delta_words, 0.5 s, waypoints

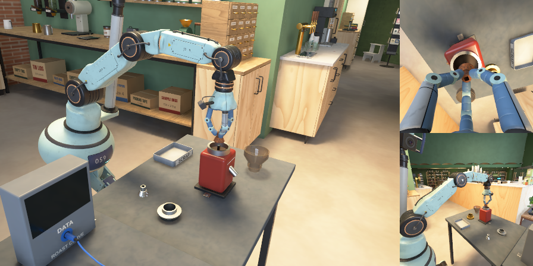R 91 407 935, 0 100 0, -17 0 99, 12, tips 0 -14 145, 13 7 145, -12 7 146. Base. Camera 626, 2 40 91, 100 -5 0

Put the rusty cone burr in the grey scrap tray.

R left 86 down 24 away 109 ccw 7 close 4t500521488i474486481m526485481 B500500500
